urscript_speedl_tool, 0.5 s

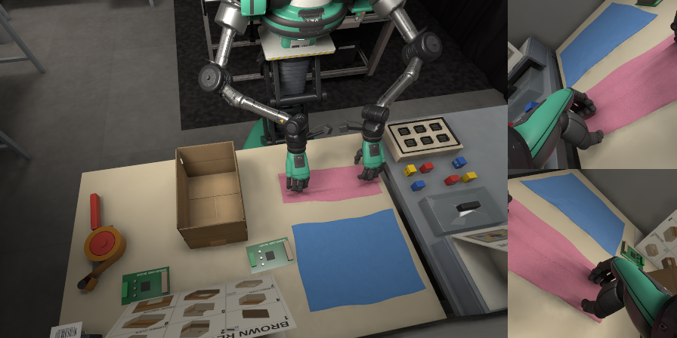R 159 877 482, -2 99 13, 16 13 -98, 39, tips 15 20 125, 21 74 125, 4 74 125, -12 75 122, -27 77 109. L 383 878 523, -1 99 13, -17 -13 98, 40, tips 14 -19 124, 21 -74 125, 4 -74 125, -12 -75 122, -27 -76 109. Base. Camera 1711, 0 86 51, 100 0 0

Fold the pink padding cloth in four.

speedl(in_tool([0.000, 0.000, 0.013, 0.00, 0.00, 0.00]), a=5) # right
rq_move(151) # right
set_thumb([0.000, 0.000, 0.000]) # right
set_index([0.000, 0.000, 0.000]) # right
set_middle([0.000, 0.000, 0.000]) # right
set_ring([0.000, 0.000, 0.000]) # right
set_little([0.000, 0.000, 0.000]) # right
speedl(in_tool([0.001, 0.001, 0.013, 0.00, 0.00, 0.00]), a=5) # left
rq_move(149) # left
set_thumb([0.000, 0.000, 0.000]) # left
set_index([0.000, 0.000, 0.000]) # left
set_middle([0.000, 0.000, 0.000]) # left
set_ring([0.000, 0.000, 0.000]) # left
set_little([0.000, 0.000, 0.000]) # left
set_base([0.000, 0.000, 0.000])
